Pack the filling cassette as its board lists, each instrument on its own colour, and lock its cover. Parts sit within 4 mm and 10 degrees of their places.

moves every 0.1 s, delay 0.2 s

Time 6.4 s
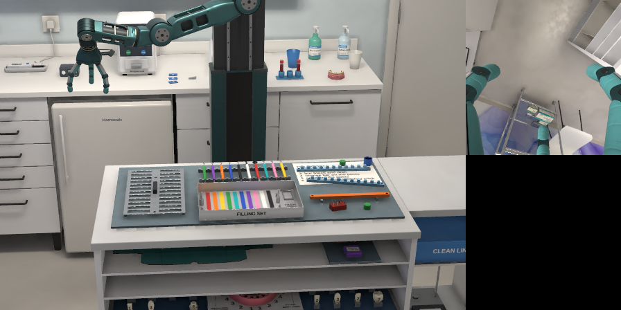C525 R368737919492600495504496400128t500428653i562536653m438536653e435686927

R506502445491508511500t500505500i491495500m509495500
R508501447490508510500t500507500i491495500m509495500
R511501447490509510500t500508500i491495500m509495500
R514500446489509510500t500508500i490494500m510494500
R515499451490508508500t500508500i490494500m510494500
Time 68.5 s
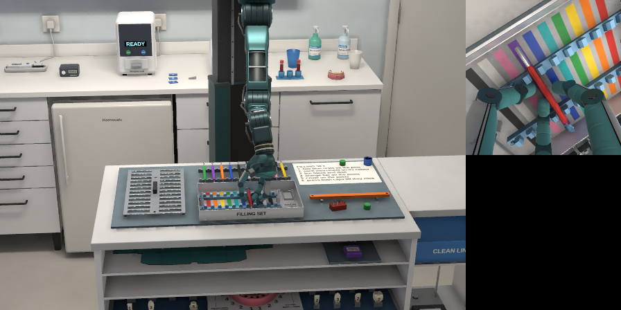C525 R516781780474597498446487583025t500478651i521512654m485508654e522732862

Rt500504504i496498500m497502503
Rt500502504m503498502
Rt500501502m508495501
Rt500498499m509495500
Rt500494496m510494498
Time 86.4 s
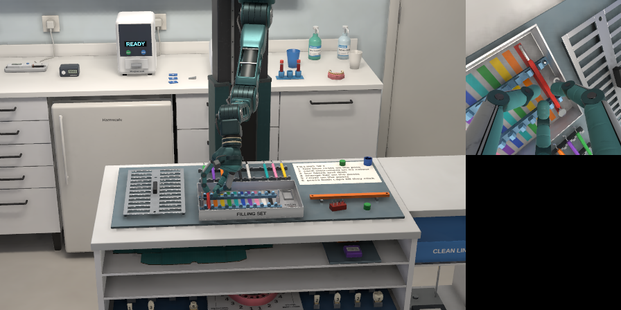C525 R486772777462592499448480583019t500486652i518510653m485509652e511726856

R503493533500500495500
R504496545500500494500
R505497551501500493500
R505499554501500493500
R505500554501501492500
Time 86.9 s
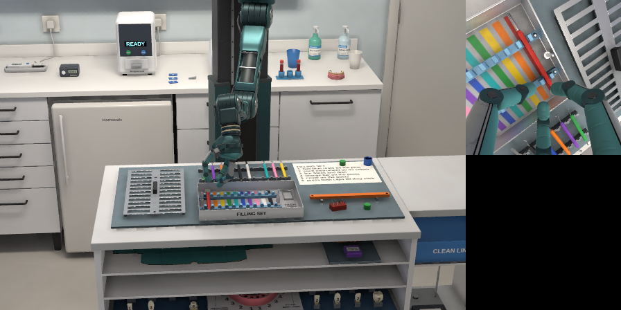C525 R488768791468595498446484583025t500479652i518511653m483510652e511734865

R505500554501501492500
R505499553502501492500
R505500551502500493500
R505500547501500493500
R504500535501500495500
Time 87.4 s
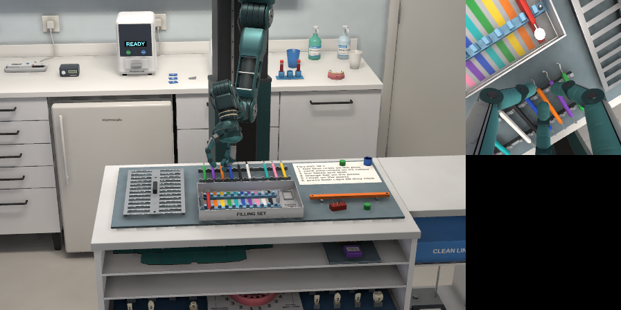C525 R491768819481598498445491583025t500479652i518511653m483510652e511746884

R502500523501500497500
R501500510
R500501503501501499500
hold
hold
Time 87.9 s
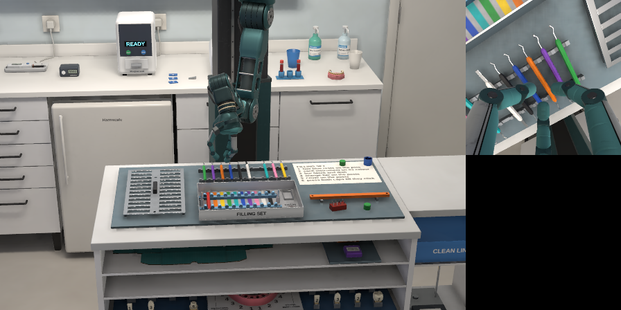C525 R493768832487599499444494583025t500479652i518511653m483510652e512750895

R500505500t500502500i498499500m501499500
R500511500t500505498i493496497m506497497
R501520500t500502500i498499500m501499500
R501525500t500505498i493496497m507496497
R501525500t500499501i502501501m498501502
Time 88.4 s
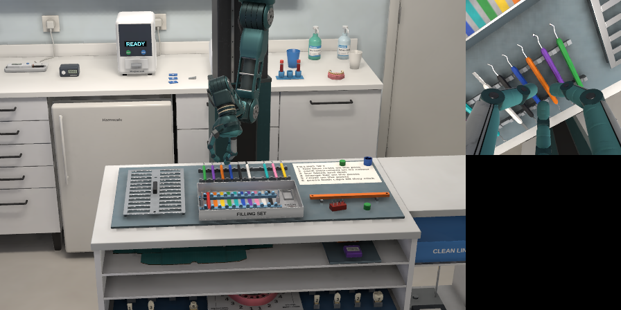C525 R493771832488599499445494583018t500482651i515509651m485508651e512750896

R500520500
R500514500
R500509500
R500504500
hold
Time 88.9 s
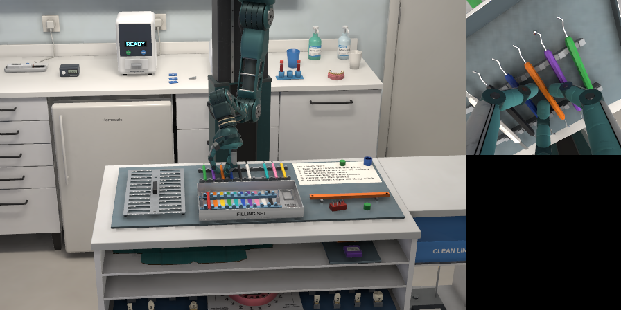C525 R493781832488599500445494583020t500482652i516509652m484509653e515752901

hold
Rt500508500i496498500m507496500
hold
hold
Rt500506500i496497500m505497499
Rt500506499i493496499m507496498
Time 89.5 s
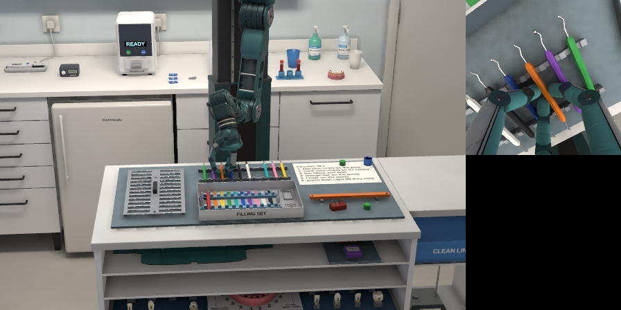C525 R493782832488599499445494583012t500488653i515509653m489507653e515752901

Rt500507499i491495498m508495497
Rt500506497i488493495m508496496
Rt500504496i486492492m506496495
Rt500503495m505497495
hold
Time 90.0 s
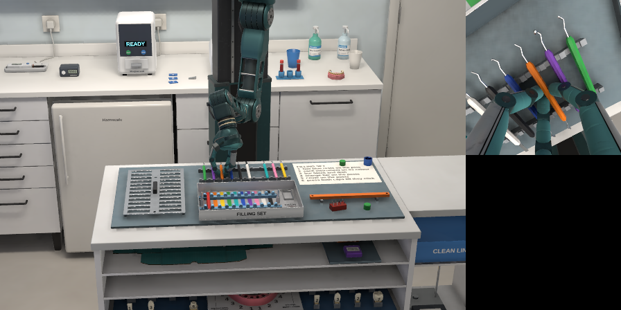C525 R493782832488599499445494583007t500491653i515509655m492504653e515752901

hold
hold
R500493500
R500485498
R499478488500500501500
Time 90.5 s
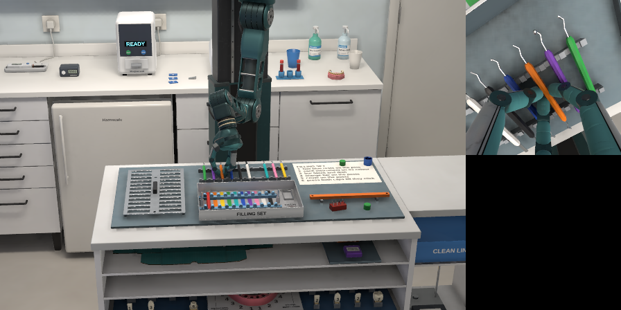C525 R493782832488599499445494583007t500491650i514508654m492505651e515752901

R499477476500500503500
R498484461500500505500
R498492450499500506500
R498497444499499507500
R497499443499499507500
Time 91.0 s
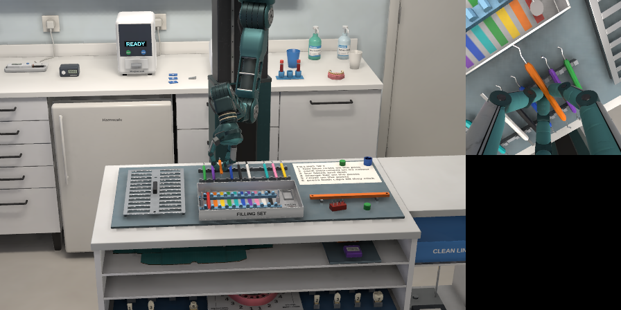C525 R492773820483599499445491583007t500491650i514508654m492505651e512749891

R497499443499500507500
R497500444498500507500
R498501446498500507500
R498503451498499506500
R498505464499499505500
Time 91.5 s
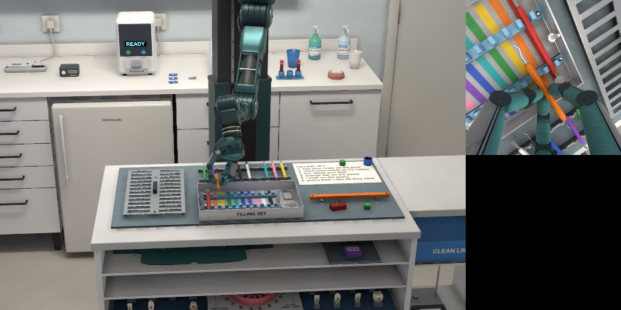C525 R490772791471596499446485583007t500491650i514508654m492505651e511737870

R498507478
R499506491499500501500
hold
hold
hold
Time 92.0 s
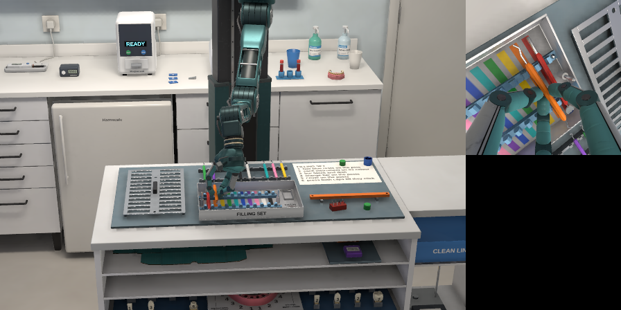C525 R489774778466594498447482583007t500491650i514508654m492505651e511727858

R500504500499500500500
R500508500
R500512501
R500512501
R500510501
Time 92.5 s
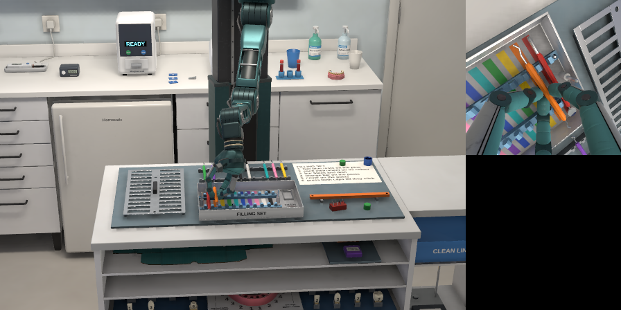C525 R489777778466594497447483583007t500491650i514508654m492505651e511728859

R500507500
hold
hold
hold
Rt500499502i498499499m499500501
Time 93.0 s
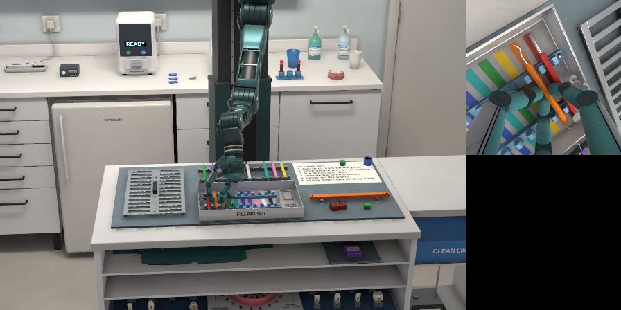C525 R489781778466594497447483583007t500491650i514508654m492505651e512729859

Rt500500501i499500500
Rt500500499i500500499m499500500
Rt500499498i500500499
Rt500498499i501500499m499501499
R499499500t500497500i501501500m498501500
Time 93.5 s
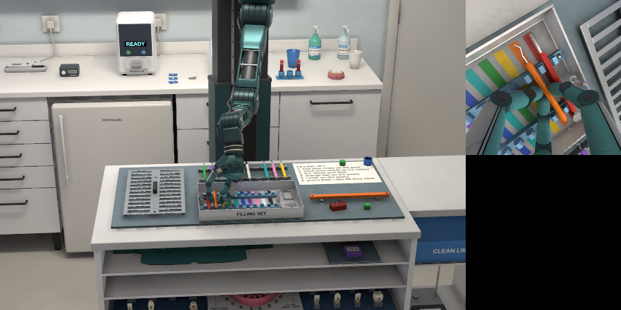C525 R489780778466594497447483583009t500490651i516509654m491505652e512729859

R500497500500501500500t500496501i503502500m496502500
R502494500t500497500
R504489500i502501500
R504486501t500498500i499500499m497502500
R502483501t500497501i498499499m497502501
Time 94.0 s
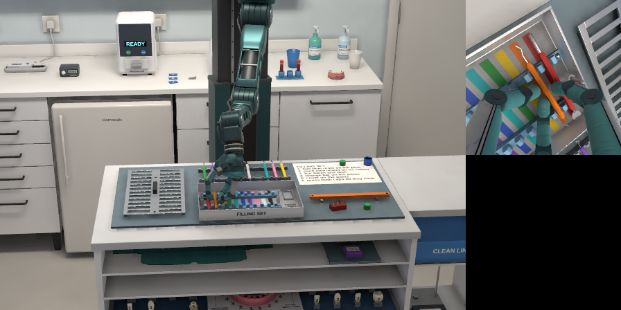C525 R489779778466594497448483584017t500486651i519511654m488507651e512729859

R503483503t500497502i498499499
R510483511500500499500i498499499m498501501
R520485522501500497500
R529490532501500496500t500499500
R535494538501500496500
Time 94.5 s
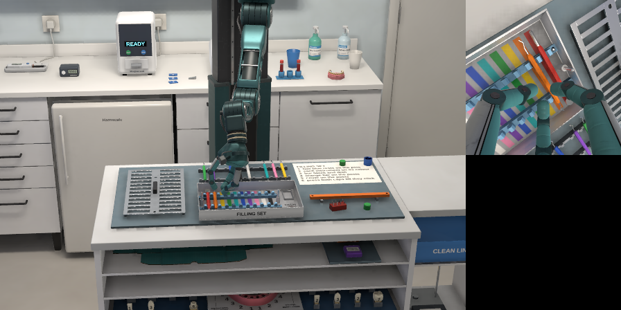C525 R493770781467594497447484584020t500482652i517510653m485509652e513729860

R538498541501500496500
R539499541501500495500
R538500541501500495500
R538500541501501495500
R538500541501501495500
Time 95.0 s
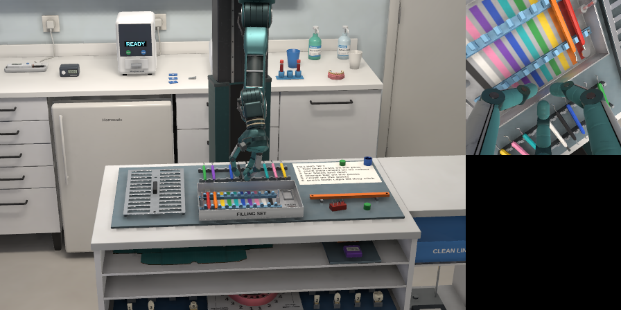C525 R512768801474597497446488583021t500481652i517510652m484509652e520741873

R538500541501500495500
R538500541501500495500
R538500541502500496500
R537500539502500496500
R533500536501500496500
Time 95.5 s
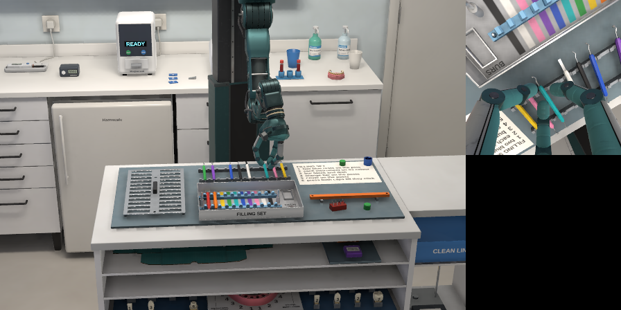C525 R532768821482598498445492583021t500481652i517510652m484509652e526749888

R525500527501500496500
R516500518
R508500508
hold
hold
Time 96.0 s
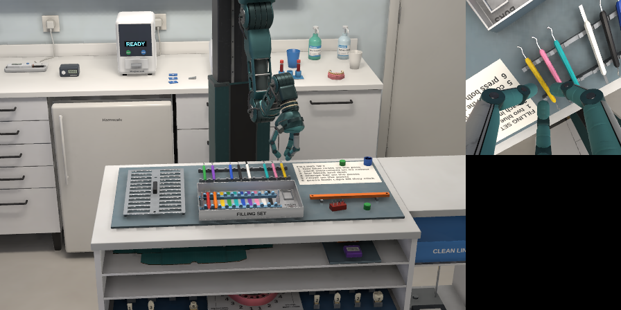C525 R545768836487599499445494583021t500481652i517510652m484509652e529752899

hold
R500505499
R500511499500500499500
R500520500
R500525500
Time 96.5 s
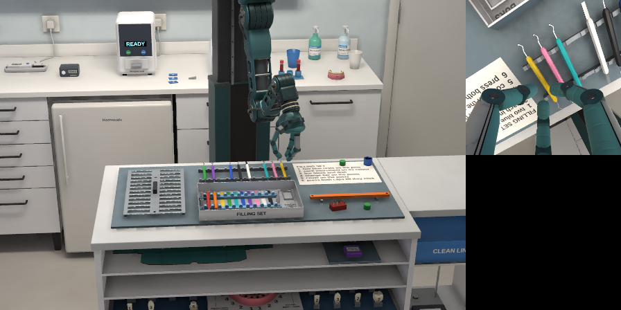C525 R546769835488599499445494583021t500481652i517510652m484509652e529752900

R500525500
R500521499
R500514499
R500509500
hold
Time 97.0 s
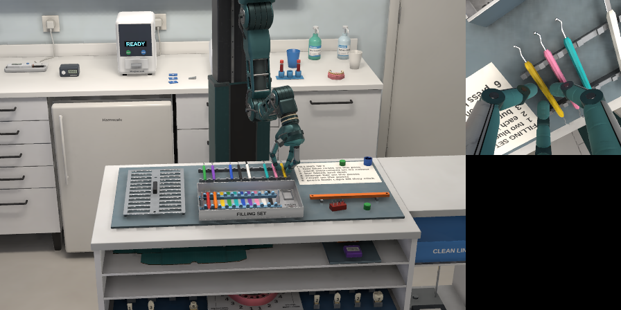C525 R546780835488599500445494583021t500481652i517510652m484509652e527753906

hold
R500500500
hold
Rt500509500i495497500m507496500
hold
Rt500507500i496498500
Rt500505500i496498500m505497500
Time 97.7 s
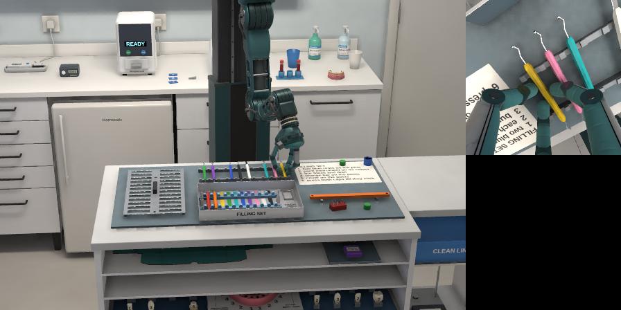C525 R546782835488599499445494583018t500483652i516509652m485509652e526753907

Rt500506499i493496498m506497499
Rt500506499i491495497m507496498
Rt500505498i489493495m507496497
Rt500504497i487492493m507496496
Rt500503496i485491491m506497495
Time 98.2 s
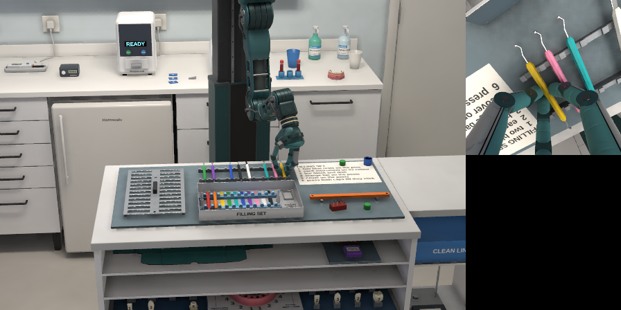C525 R546782835488599499445494583008t500491653i515509654m492505653e526753907

hold
hold
hold
hold
R500493500
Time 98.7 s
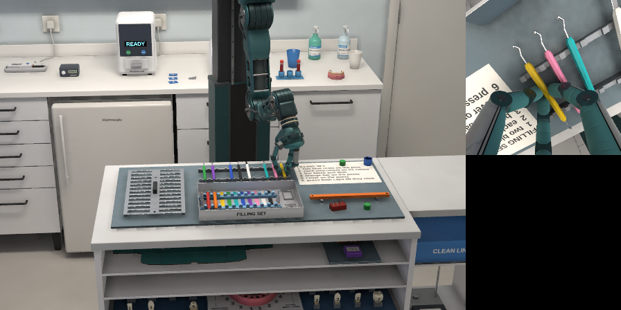C525 R546782835488599499445494583007t500490651i514508653m492505652e526753907

R499485499
R493478491500500501500
R485478482500500502500
R475484470500500503500
R468492462500500505500
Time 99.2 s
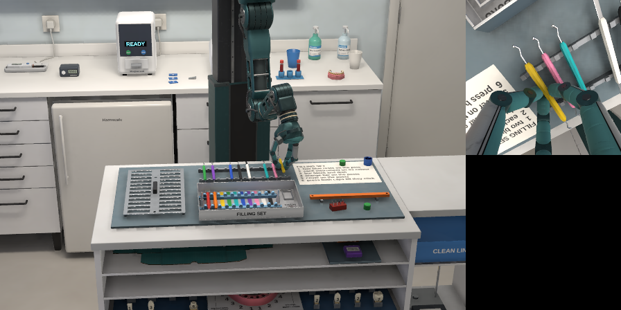C525 R544775833488599499445494583007t500490651i514508653m492505652e527753904

R464497458499500505500
R464498458499500505500
R464499458499500505500
R464500458499500506500
R464500458499500505500
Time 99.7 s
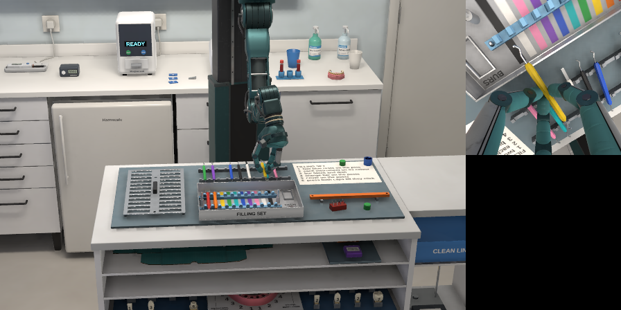C525 R527772814480598499446490583007t500490651i514508653m492505652e525748887

R464500458499500505500
R464500458499499505500
R464500458499499505500
R466501460499500505500
R469502464499500505500
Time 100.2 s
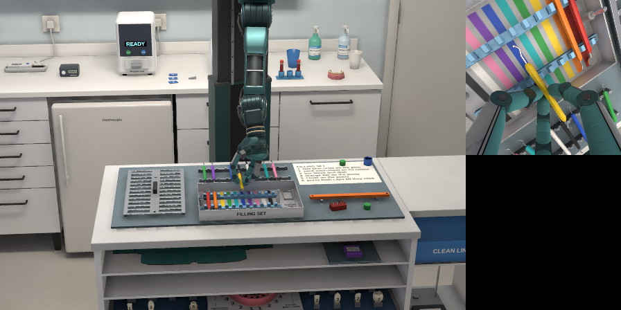C525 R507772792471596499446485583007t500490651i514508653m492505652e520739871

R477505473
R487507484499500502500
R495505494
hold
hold
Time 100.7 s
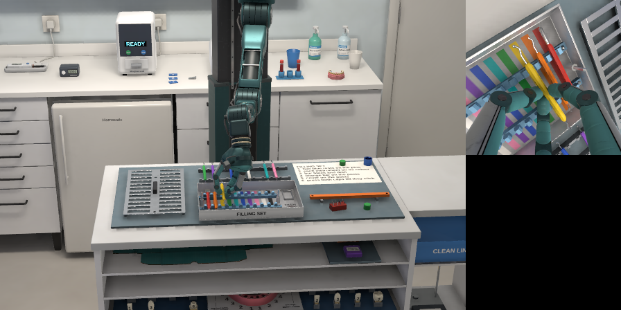C525 R494774779466594499448482583007t500490651i514508653m492505652e514729859

hold
R501505500499500500500
R501509500
R501513501
R501512500
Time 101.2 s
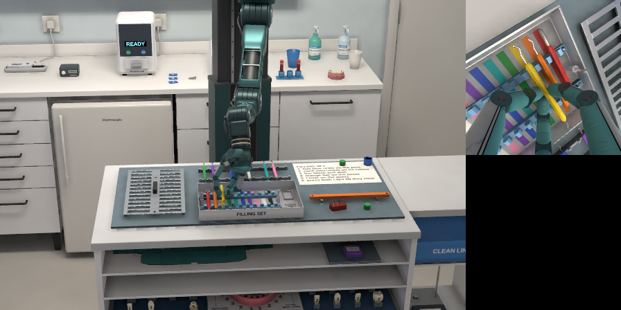C525 R495776779466594497448483583007t500490651i514508653m492505652e514729859

R501510500500499499500
R500506500
hold
hold
R500500500
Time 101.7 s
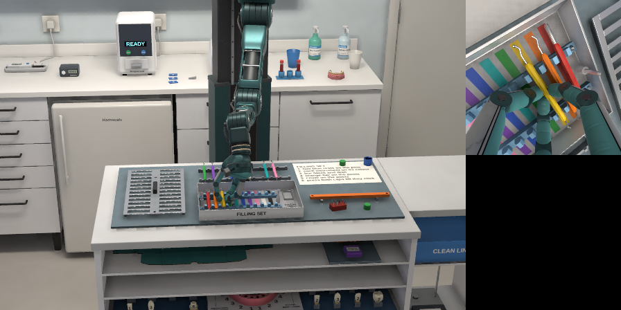C525 R495781779466594497447484583007t500490651i514508653m492505652e514730860

hold
Rt500500501i498499499m499500500
Ri499500500
Rt500500499i500500499
Rt500499499i500500499m499500500
Rt500498499i500500499m499501500
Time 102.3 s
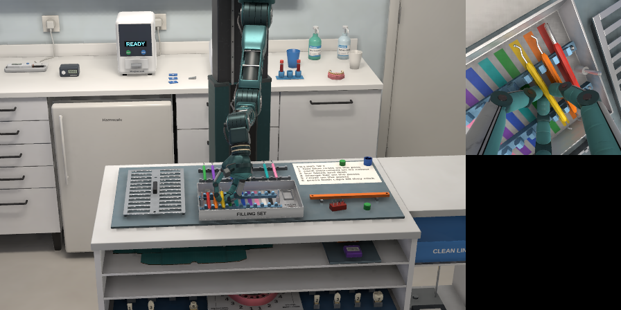C525 R495781779466594497447484583009t500490652i515509654m491505652e514730860

Rt500497500i501501500m498501500
R500499500t500494501i503502500m494503500
R500497500i502501499m494503500
R501494500t500496501
R503489500t500498500i499499499
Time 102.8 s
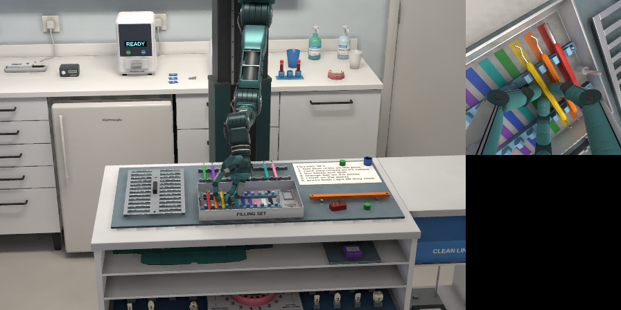C525 R495781779466594497447484583015t500486651i517510653m489507652e514730860

R504485500i498499500
R502483500t500499500
R500483503
R495483514500500499500
R490485527501501497500
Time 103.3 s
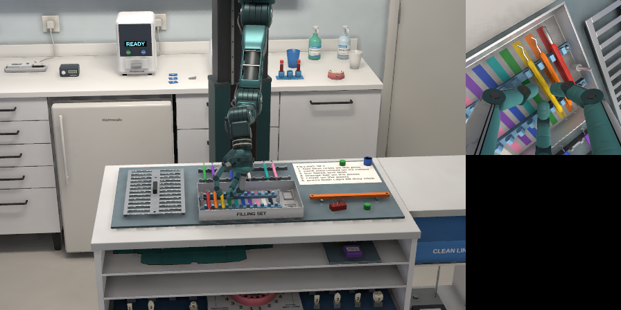C525 R496775779466594497447484583021t500482652i517510653m484509652e515730860

R485490540501501495500
R482494548501500494500
R480498552501500494500
R480499553501500494500
R481500552502500493500
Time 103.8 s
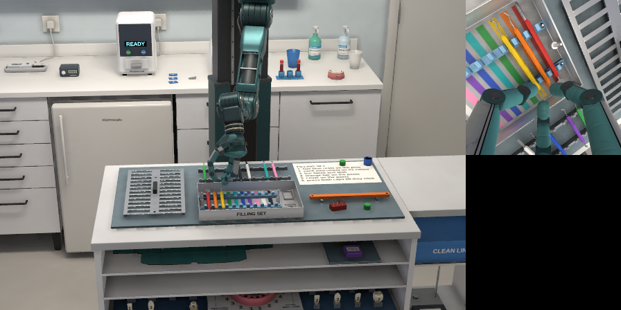C525 R491768794472596497446487583020t500482652i516510653m484509652e511737869

R481500552502500493500
R481500550502501494500
R483500546502501495500
R487500535501500496500
R492500523501500497500
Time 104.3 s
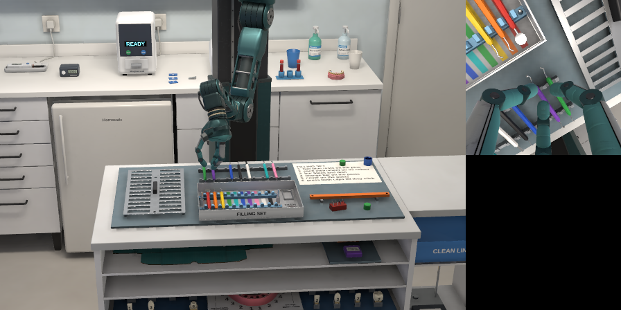C525 R482768820483598498445492583020t500482652i516510653m484509652e506746886

R496500511
hold
hold
hold
R500505499
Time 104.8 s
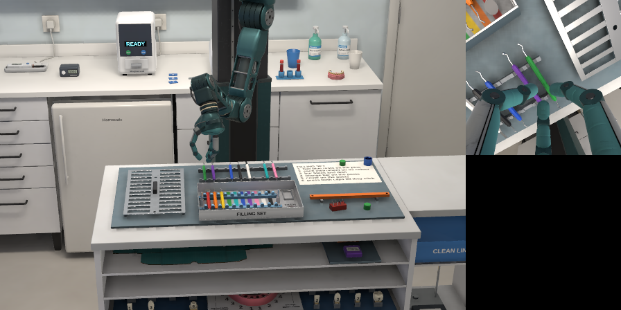C525 R478768831487599499445494583020t500482652i516510653m484509652e505748892

R501512499
R501521500500500499500
R501526500
R500525500
R500521500500499500500
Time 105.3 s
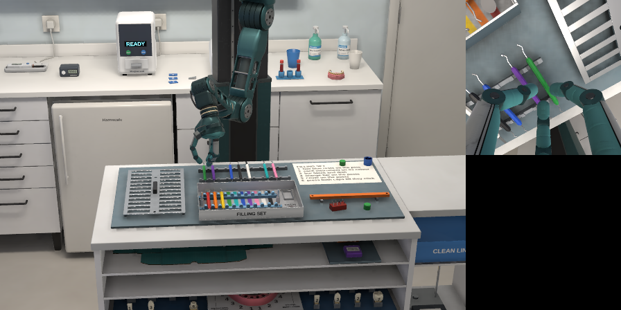C525 R478772831488599499445494583020t500482652i516510653m484509652e506749893

R500514500
R500509500
hold
hold
hold
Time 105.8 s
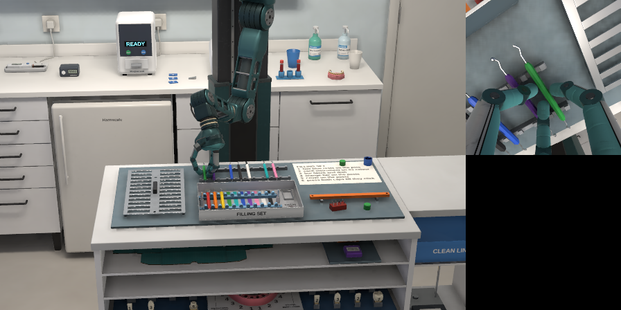C525 R478782831488599499444494583020t500482652i516510653m484509652e508750897

Rt500508501i496497500m507496501
hold
Rt500507500
Rt500505499i496497499m505497499
Rt500506497i493496497m506496497
Rt500506497i491495496m507496496
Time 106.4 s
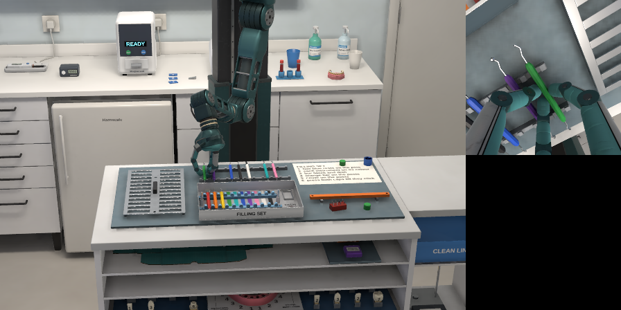C525 R478782831488599499444494583012t500488654i515509654m489506654e508750897

Rt500505496i488493494m508496495
Rt500504497i486492493
Rt500503498i484491492
hold
hold
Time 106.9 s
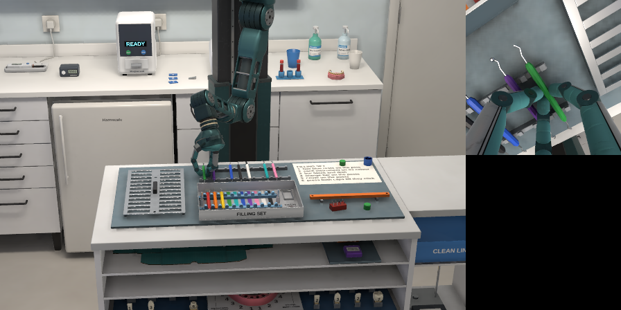C525 R478782831488599499444494583007t500491651i515508654m492504652e508750897

R500493500
R501484498
R505478488500500502500
R511478476500500503500
R517484462500500505500
